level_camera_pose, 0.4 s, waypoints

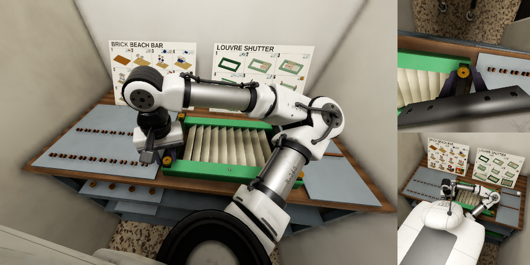R -98 345 227, -1 100 0, -97 -1 -26, 34. Base. Camera 1240, 0 72 70, 100 0 0
R476586307499600500403499474034 B500500500

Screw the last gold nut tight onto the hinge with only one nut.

R476586307500600500465500406034
